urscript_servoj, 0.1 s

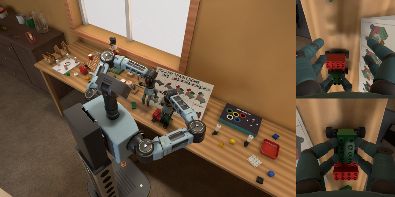R joints 96 25 -96 100 -85 86 58, 433 -43 72, -2 0 -100, -96 -27 2, 24, tips 18 -19 130, 19 21 131, -19 21 131, -19 -19 130. L joints 116 39 -109 112 -73 81 84, 420 122 121, 0 1 -100, 96 27 0, 78, tips 18 47 131, 19 -48 131, -19 -47 131, -19 47 131. Torso joints 564. Base. Camera -254 -585 1163, 47 50 -73, 75 -66 3
servoj([1.6686, 0.4444, -1.6793, 1.7496, -1.4760, 1.4935, 1.0205]) # right
rq_move(200) # right
set_thumb([0.018, -0.019, 0.130]) # right
set_index([0.019, 0.021, 0.131]) # right
set_middle([-0.019, 0.021, 0.131]) # right
set_ring([-0.019, -0.019, 0.130]) # right
servoj([2.0163, 0.6839, -1.9067, 1.9513, -1.2707, 1.4150, 1.4598]) # left
rq_move(77) # left
set_thumb([0.018, 0.047, 0.131]) # left
set_index([0.019, -0.048, 0.131]) # left
set_middle([-0.019, -0.047, 0.131]) # left
set_ring([-0.019, 0.047, 0.131]) # left
set_torso([0.564])
set_base([0.000, 0.000, 0.0000])

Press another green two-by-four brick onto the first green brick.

servoj([1.6521, 0.4381, -1.6929, 1.7352, -1.4864, 1.4825, 1.0123]) # right
rq_move(234) # right
set_thumb([0.018, 0.011, 0.114]) # right
set_index([0.019, -0.024, 0.101]) # right
set_middle([-0.019, -0.023, 0.102]) # right
set_ring([-0.019, 0.023, 0.101]) # right
servoj([2.0138, 0.6790, -1.9061, 1.9383, -1.2673, 1.4179, 1.4518]) # left
set_index([0.019, -0.047, 0.131]) # left
set_torso([0.562])
